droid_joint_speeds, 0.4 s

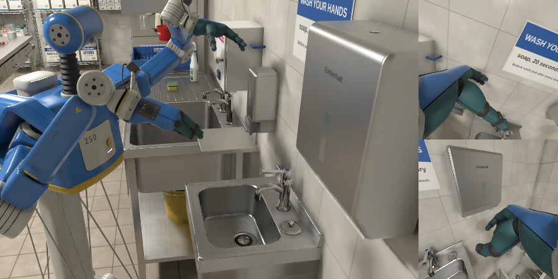R joints 61 67 -9 109 72 -82 79, 592 -206 1372, 33 64 -70, 93 -34 13, 25, tips 16 18 124, 16 71 124, 6 44 73. L joints 91 96 -32 124 79 -93 131, 488 261 1463, 72 -46 -51, -51 -86 5, 96, tips 15 12 123, 21 -106 124, 4 -106 125. Torso joints 661. Base. Camera 959 -894 1734, -38 82 -44, 91 42 0

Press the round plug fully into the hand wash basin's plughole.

[0.05, -0.33, -0.44, -0.10, -0.34, 0.12, -0.07, 0.71, 0.000, -0.007, 0.000, -0.002, 0.014, 0.003, 0.000, 0.000, 0.002, 0.00, 0.00, 0.00, 0.00, 0.00, 0.00, 0.00, 0.00, 0.000, 0.000, 0.000, 0.000, 0.000, 0.000, 0.000, 0.000, 0.000, 0.000, 0.000, 0.000, 0.000]
